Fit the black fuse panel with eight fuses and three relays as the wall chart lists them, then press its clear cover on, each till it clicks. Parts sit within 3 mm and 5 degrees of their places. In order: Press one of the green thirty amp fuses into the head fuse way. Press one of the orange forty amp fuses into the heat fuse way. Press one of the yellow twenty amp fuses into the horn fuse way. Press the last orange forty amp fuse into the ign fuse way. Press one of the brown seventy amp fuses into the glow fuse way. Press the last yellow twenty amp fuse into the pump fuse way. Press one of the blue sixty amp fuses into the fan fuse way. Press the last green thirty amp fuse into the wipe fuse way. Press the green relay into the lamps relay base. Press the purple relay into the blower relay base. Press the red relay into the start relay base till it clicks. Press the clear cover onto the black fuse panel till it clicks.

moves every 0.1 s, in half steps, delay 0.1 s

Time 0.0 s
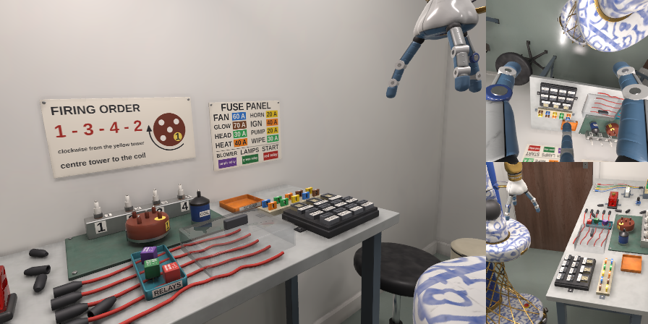C510 R589495377499600500403500476142t500418647i571541647m429541647e592435296

hold
B503501500
B511502500
B522504500
B532505500
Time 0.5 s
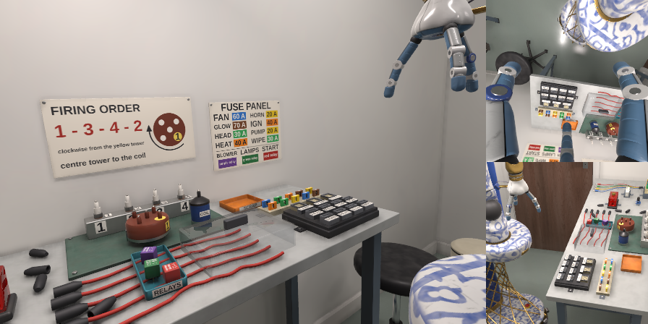C510 R587495381499600500403500476142t500418647i571541647m429541647e590435300

B538506501
B541507501
B541508501
B538507500
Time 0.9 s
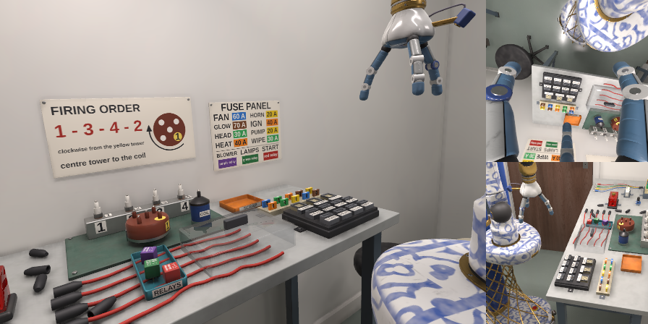C510 R580495397499600500403500476142t500418647i571541647m429541647e584435316

B531505500
B522504500
B511502500
hold
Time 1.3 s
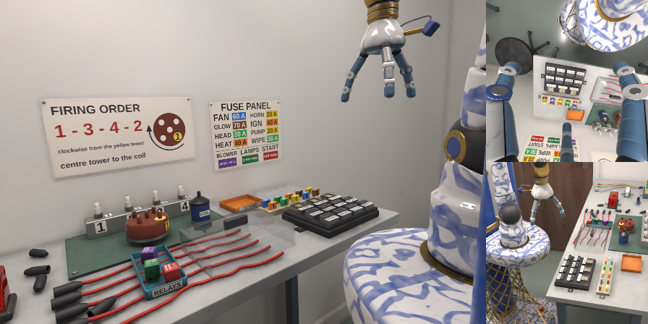C510 R576495407500600500403500476142t500418647i571541647m429541647e579435325

hold
hold
hold
hold
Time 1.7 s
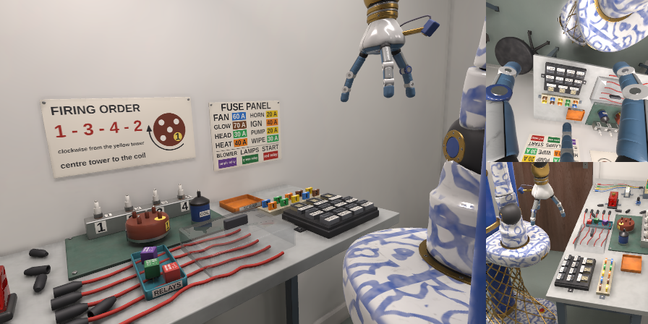C510 R576495406500600500403500476142t500418647i571541647m429541647e580435325

hold
R491508507500506500500t500504500i497498500m503498500
R481520519500512500500t500509500i492495500m508495500
R470532530500520500500t500512500i490494500m510494500
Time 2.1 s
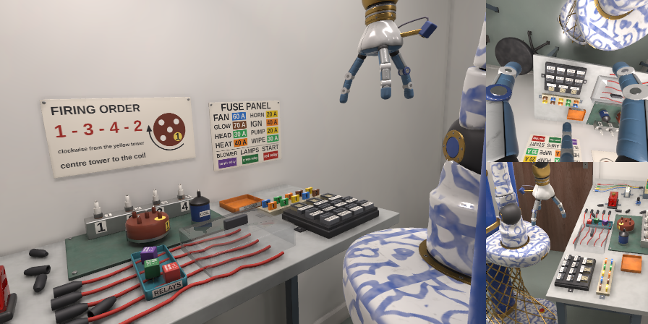C510 R574497408500600500402500480139t500422647i567539647m433539647e580434327

R461542539500526500500t500510500i491495500m509495500
R454548545500532500500t500508500i491495500m509495500
R452550547502534500500t500506500i491495500m509495500
R452550549502534500500t500505500i491495500m509495500
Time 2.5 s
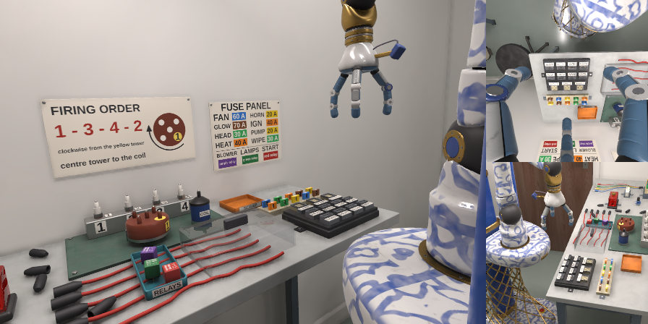C510 R565507417500600500400500502114t500434647i556532647m444532647e580433338

R452550549502534500500t500506500i491495500m509495500
R450552548502534500500t500507500i491495500m509495500
R450552548502534502500t500507500i490495500m510495500
R450552548502534502500t500508500i490494500m510495500
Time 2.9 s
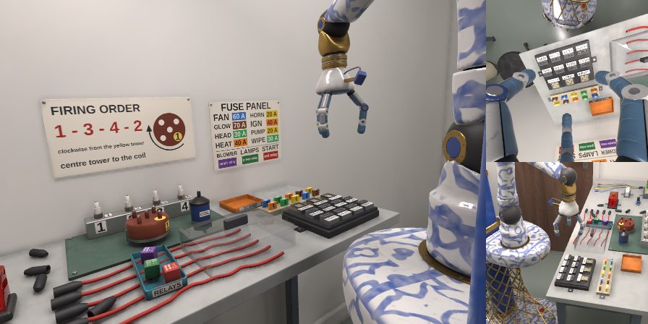C510 R556516426500600499403501524095t500441647i547527647m453527647e581434349

R452550551502534500500t500508500i490494500m510494500
R452550549502534500500t500508500i490494500m510494500
R450552548502534500500t500508500i489494500m510493500
R450552548502534500500t500509500i489494500m511493500
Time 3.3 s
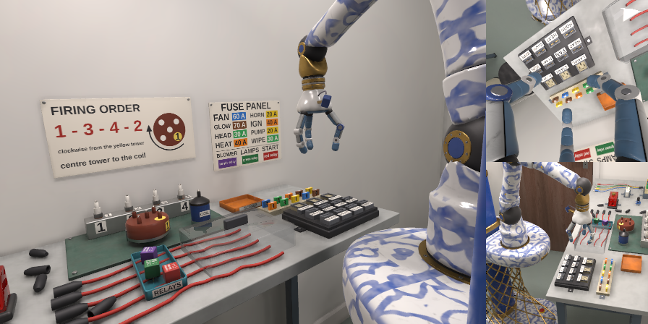C510 R544529437500600499413501550068t500451647i534520647m466520647e579439369

R450552548502534500500t500512500i489493500m511493500
R452554549504534500500t500512500i489493500m512494500
R454556545502534502500t500513499i490494499m510494499
R459556543502534502500t500513499i494497499m506497499
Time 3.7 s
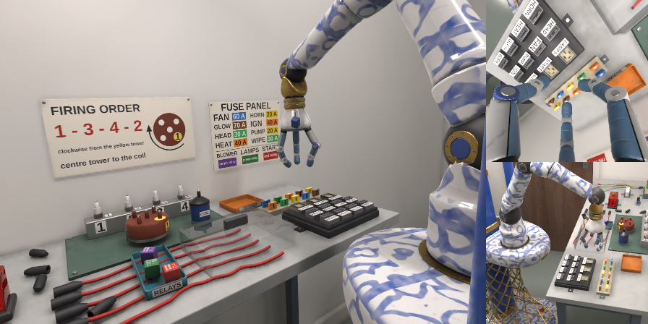C510 R534540447500600499429501570039t500465647i521512647m479512647e573446384

R463556537502530500500t500513500i496498500m504498500
R472550528502524500500t500506500i499499500m501499500
R481544519502518500500t500509496i485491493m515492493
R491534511502512500500t500502500i499500500m501500500
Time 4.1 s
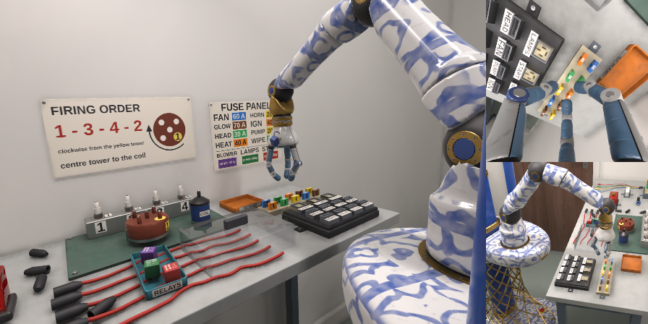C510 R528551454500600499443501582024t500477646i516509646m484509646e567453393

R496526506t500507498i492496496m508496496
R500520502t500515494i485491490m515491490
R502514500t500500501i505503502m495502502
R502508500
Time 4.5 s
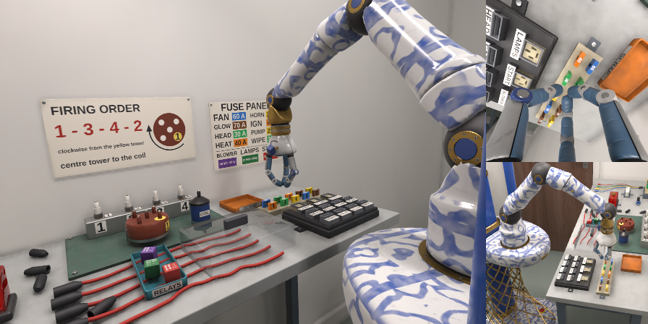C510 R527556454500600500445500583001t500489642i506502641m494503641e566455394

R500504500
R500502500
hold
hold
R500516502
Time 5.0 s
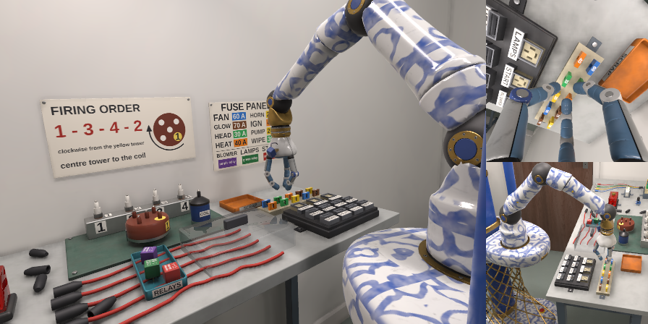C510 R527557454500600500445500583023t500480646i517510646m483509646e566455395

R498532504
R498538502
R500534500
R500528500
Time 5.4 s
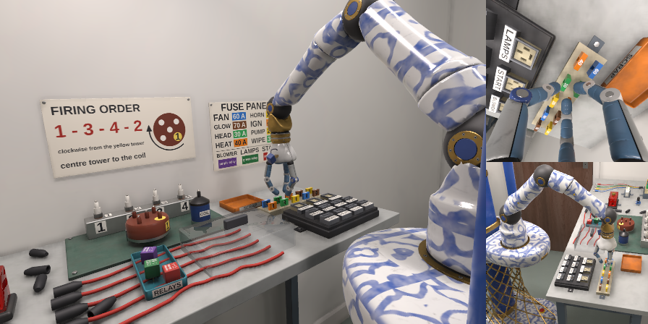C510 R527563455500600500445501583023t500480646i517510647m483509646e565458397

R500522500
R498514500
R500508500
R500504500
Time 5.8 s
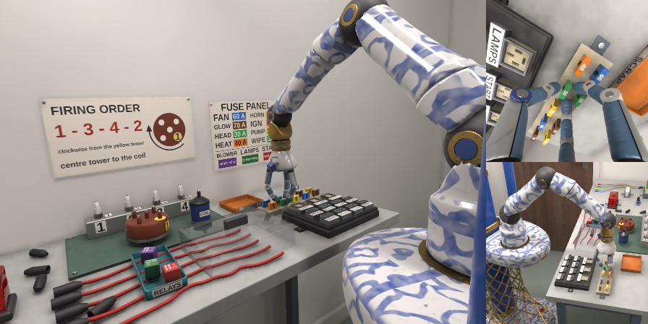C510 R527568455500600500445500583023t500480646i517510647m483509646e564460399

hold
hold
hold
Rt500505500i496497500m504498500
hold
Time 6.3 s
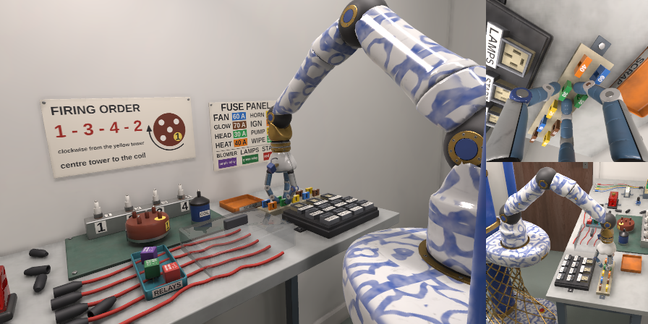C510 R527568455500600500445500583023t500481646i517510647m483509647e564460399

Ri496497500m505498500
Rt500505500i495498500m505498500
Rt500500501i495498500m505498500
Rt500499500i499500500m505497500
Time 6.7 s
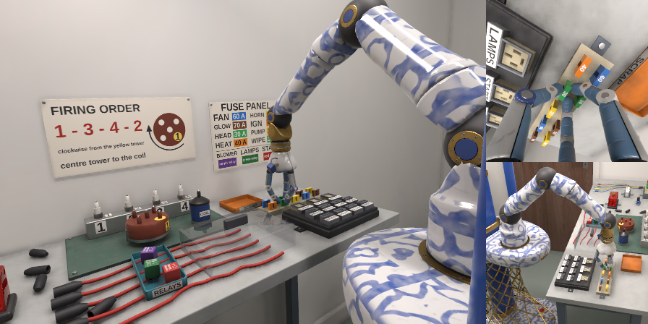C510 R527568455500600500445500583013t500485647i512508647m488508647e564460399

Rm505496499
Rt500500499m505496499
Rt500518491i481488487m518489487
Rt500532480i465479469m532481469
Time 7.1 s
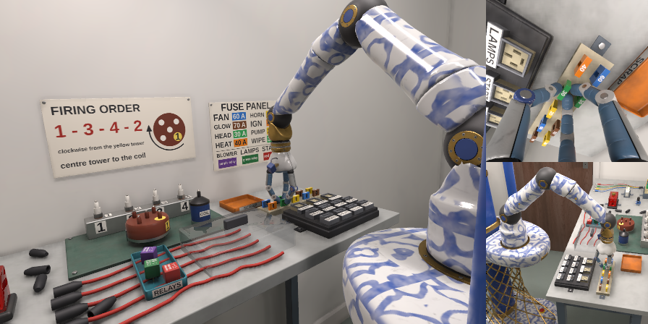C510 R527568455500600500445500583007t500484646i509506646m494505646e564460399

Rt500540469i459475453m538476452
Ri462477456
R502488498t500535471
R502468498
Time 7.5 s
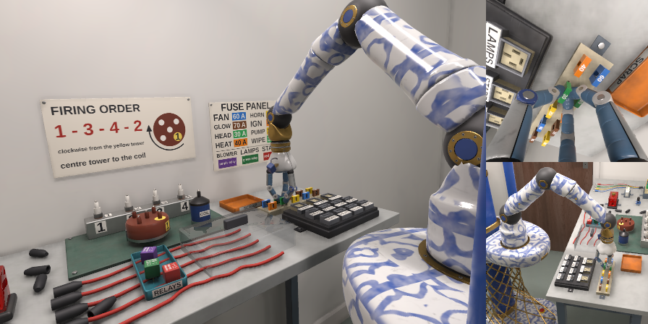C510 R527567455500600500445500583000t500489645i505505643m496504644e564460398

R502446496
R503428492502502500500
R512430473
R524446444502502500500
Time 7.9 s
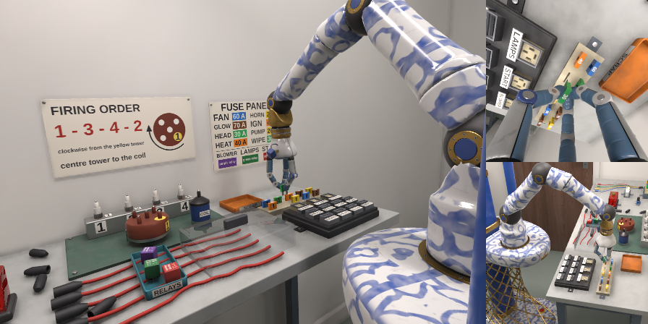C510 R528554452500600501445499584000t500489644i505504643m496504644e567453392

R534468422502502500500
R539486411502504500500
R539500409502504500500
R537506411
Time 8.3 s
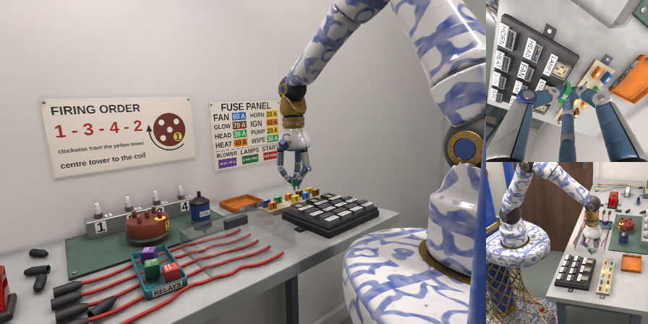C510 R535550435500600504447497585000t500489644i505504643m496504644e572442376

R532514426500502500500
R522524450500502500500
R512528473
R505526488
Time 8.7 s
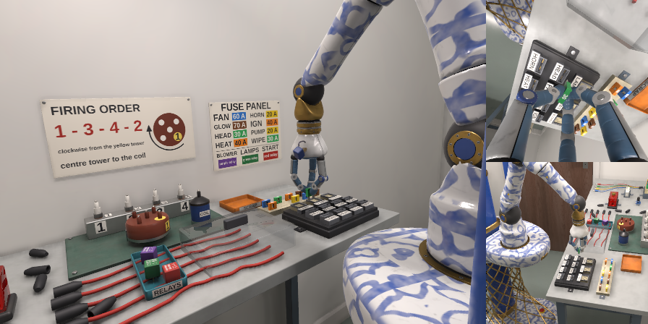C510 R540555423500600505448496585000t500489644i505504643m496504644e574439368

R500520498500500500500
R500514500
hold
R500502500
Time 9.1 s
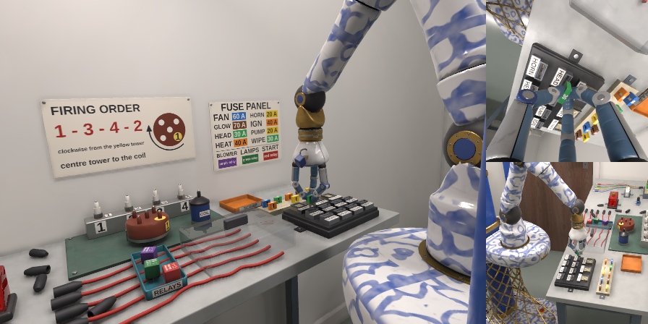C510 R540558423500600505448496585000t500489644i505504643m496504644e573439370

hold
hold
hold
R500504500500496502500
R498508502502492504500
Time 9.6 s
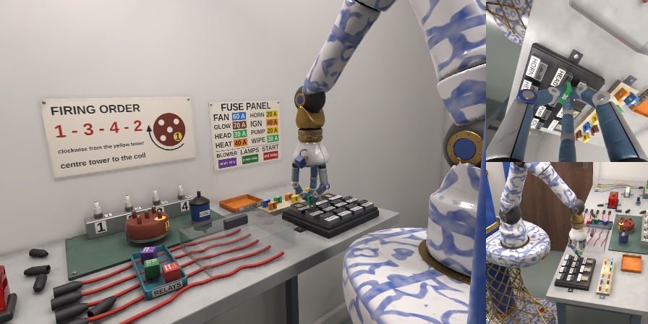C510 R540558423499600505447496585000t500489644i505504643m496504644e573440371

R498512502502494504500
R500514500
R500516500
R500518500
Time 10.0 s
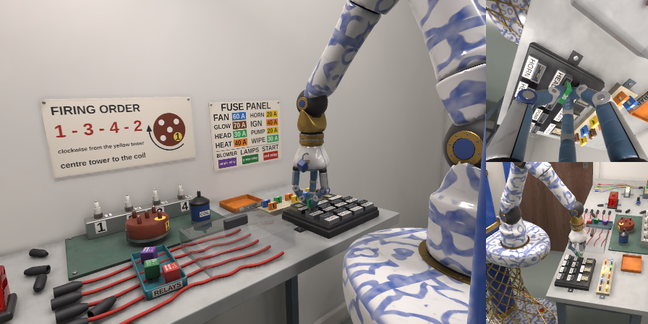C510 R540561423497600505445494583000t500489644i505504643m496504644e573440372

R500520500t500534473
R500522500
R500524500
R500530500m536477455
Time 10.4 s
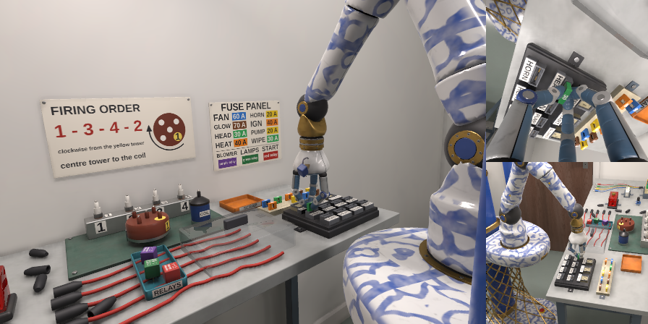C510 R540563423497600506445494583000t500490644i505505643m496504644e573441374

R500526500
hold
hold
R500514502t500518489i478486482m522485481
R500504502t500499500i499500500m501500500
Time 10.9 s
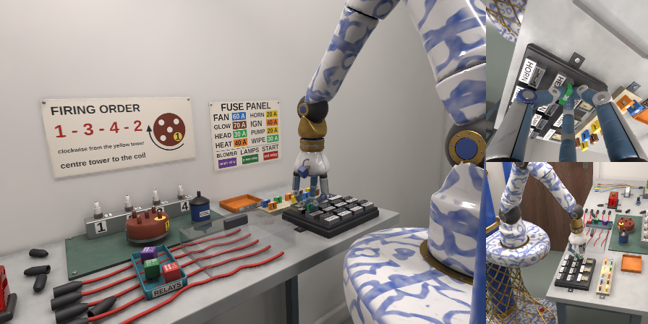C510 R540564423497600505445494583000t500491643i505505643m496505644e573441374

R500504500i501500500m500501500
R500504500t500500499i501501500m499501500
Rt500500499i500500499m499501500
R500500500t500499499i501501499m498501500
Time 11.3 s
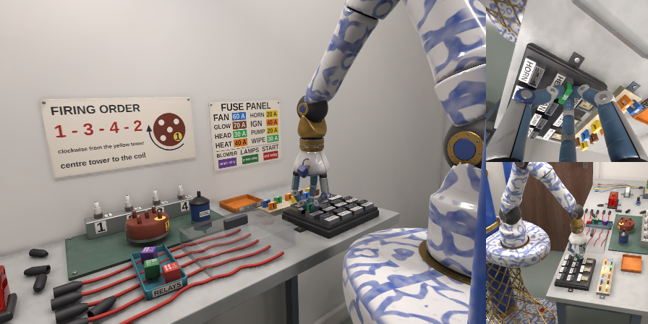C510 R540564423497600505445494583005t500487644i508507644m495507644e573441374

R500482500t500497499i502501499m497502500
R498460502i501501500
R489446513498500500500i501500500
R474448530t500499501i503501501m497501501
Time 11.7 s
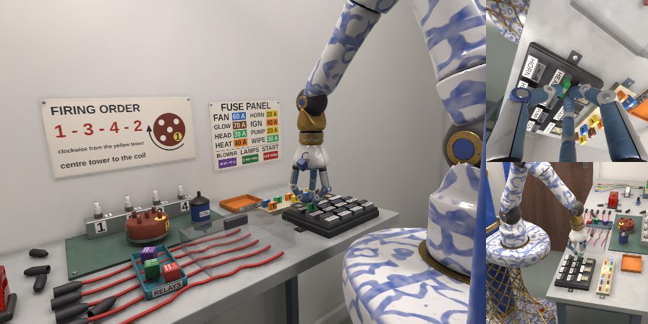C510 R539557424497600505445494583010t500484643i509508644m492508644e574439370

R452464557496500498500t500498502i505501502m493502501
R432484575496500498500t500498503i506502502m493501502
R423500584496500498500t500498502i505501502m494501501e466548582
R424508582498500498500i504501501m496501501
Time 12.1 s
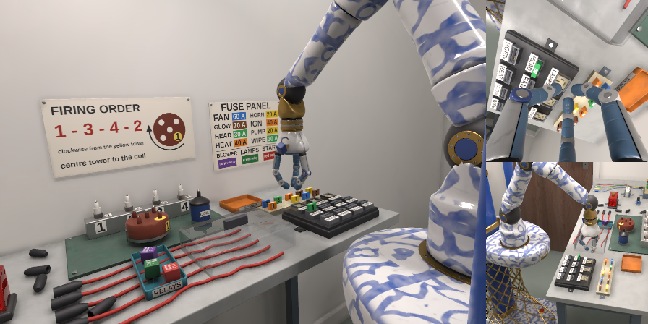C510 R526552438499600502445498583019t500482646i514509646m486509646e569446382

R439526566498500498500t500499501
R456546545
R478556524500500500500
R493554508
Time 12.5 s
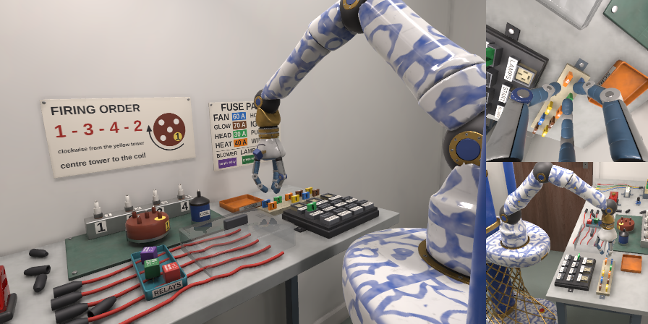C510 R517560449500600499445501584023t500481647i517510646m483510646e561456394

R500544500
R500532498
R502520500
R502512500
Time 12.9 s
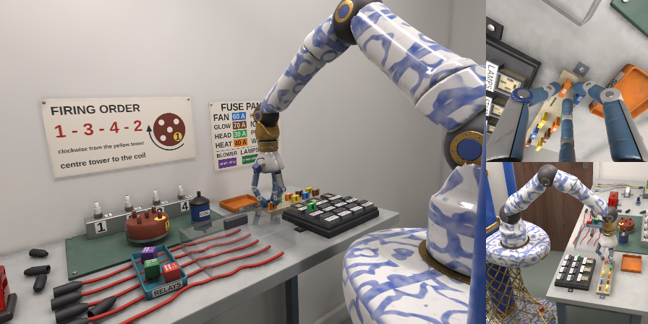C510 R517567449500600500445500584023t500481647i517510646m483510646e560459396

hold
R500502500
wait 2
Rt500505500i497498501m503497501
hold
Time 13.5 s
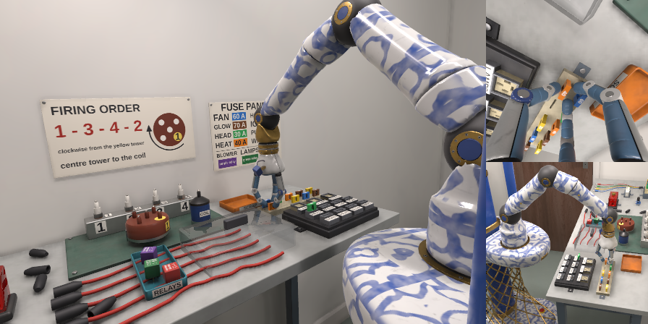C510 R517568449500600500445500584023t500481647i517510646m483510646e560460397

Rt500506500i496498500m504497500
Rt500506500i495497500m505497500
Rt500501500i495497500
Ri495497499m501499499
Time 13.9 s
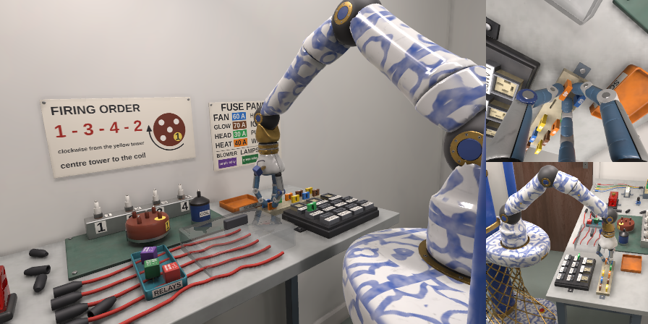C510 R517568449500600500445500584014t500486648i513508647m487508648e560460397

Ri494496499
Rt500503499i498498499m502498499
Rt500519490i481488487m521487487
Rt500532478i466480468m536478468
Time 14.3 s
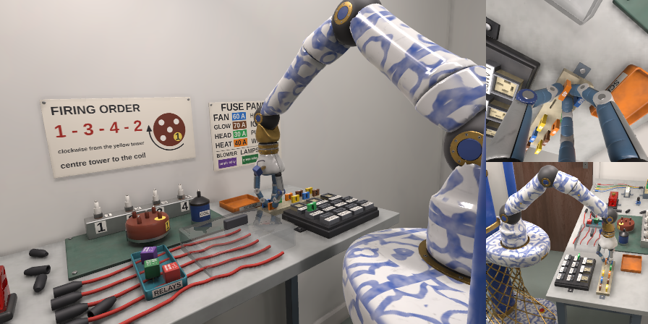C510 R517568449500600500445500584012t500485648i510506647m488508647e560460397

Rt500540467i459475450m542475451
Rt500537469i462476453m538476454
R500488500t500536471i463476455m537476455
R500466500
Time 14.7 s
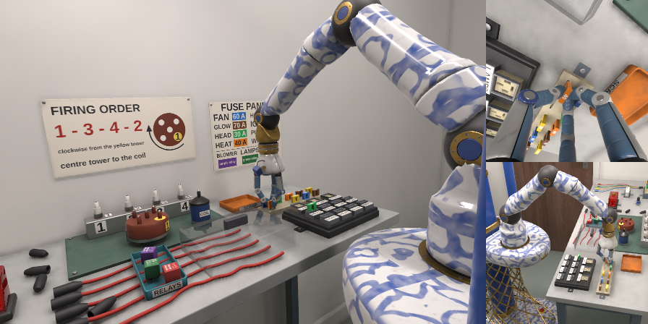C510 R517568449500600500445500584000t500490645i504505644m495505644e560459396

R504444496
R511426493
R528430478502500500500
R553448460502502500500
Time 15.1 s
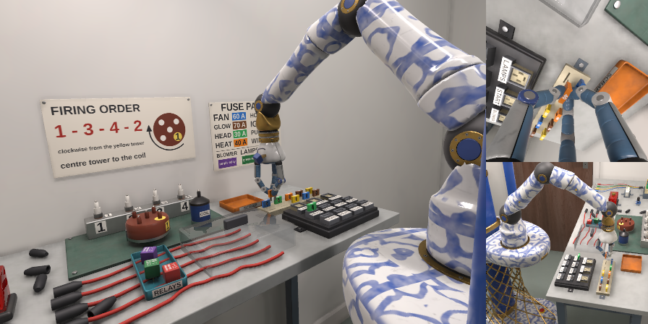C510 R518555448500600501445499584000t500490645i504505644m495505644e564452390

R576472448
R587488442500502500500
R589498439502502498500
R589500435502502498500
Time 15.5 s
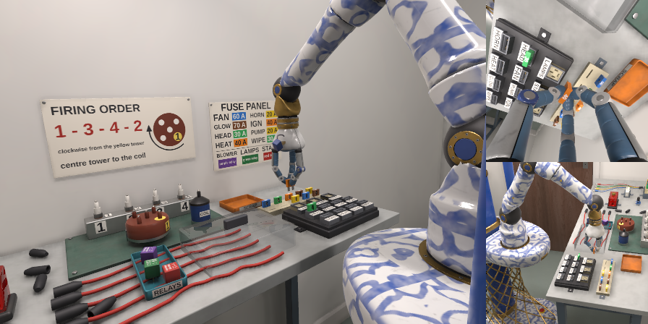C510 R534550436499600503446497584000t500490645i504505644m495505644e573442376

R587502436500502500500
R583504440500502500500
R570512451500502498500
R549524466500502498500
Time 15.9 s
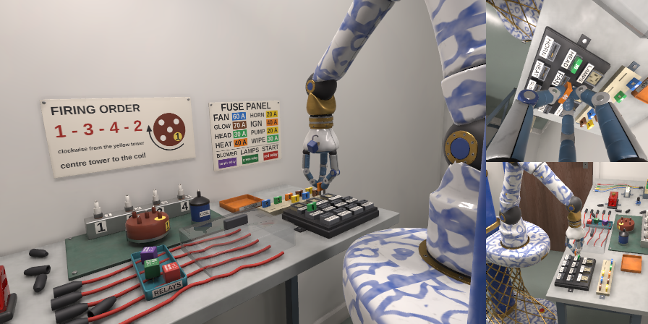C510 R552551424499600505447496585000t500490645i504505644m495505644e579436362

R528530480
R511526491
R502520498
R500514502
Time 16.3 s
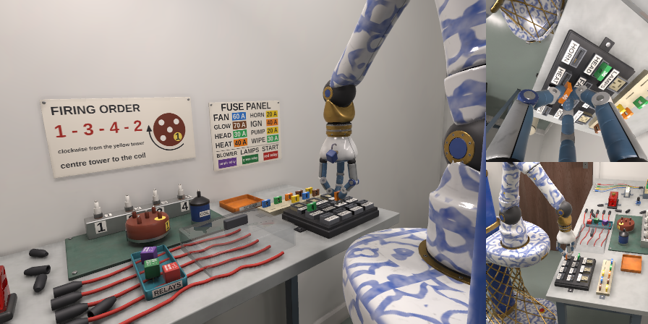C510 R557556420500600505448496585000t500490645i504505644m495505644e579436363

R500508500
hold
hold
hold
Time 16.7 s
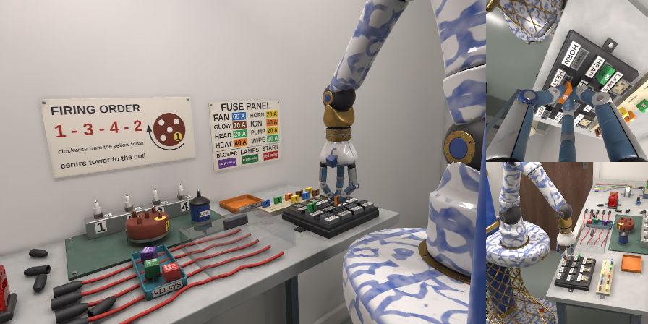C510 R557558420500600505448496585000t500490645i504505644m495505644e579437364

R502502502502496504500
R502508502502492506500
R502512502500492504500
R500516500
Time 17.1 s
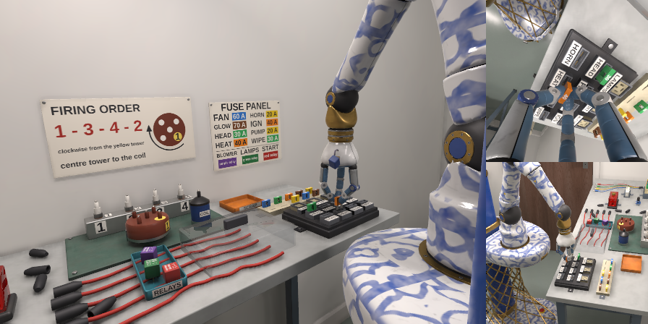C510 R557559420497600505445494583000t500490645i504505644m495505644e580437365

R500516500
R500516500
R500520500
R500522500
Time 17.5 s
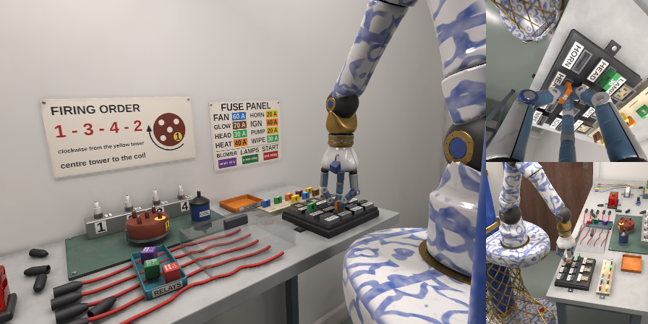C510 R557563420497600505444494583000t500490645i504505644m495505644e579438368

R500524500
R500526500
hold
Rt500534473
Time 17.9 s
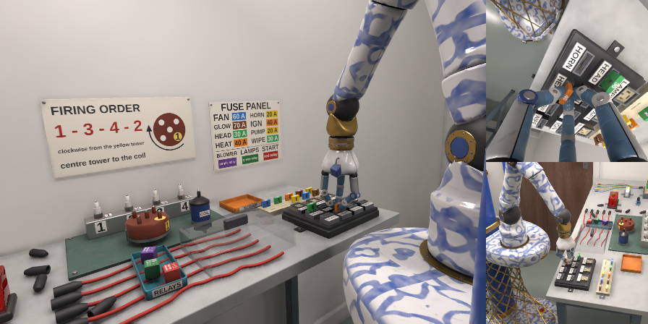C510 R558564420497600505444494583000t500491644i504506644m495506644e579438369

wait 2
R498514502t500519488i478485481m523485481
R498506502t500501500i499500500m501500500
R498504500t500499500i501500500m499500500
R500504500t500499500i501500500m499501500
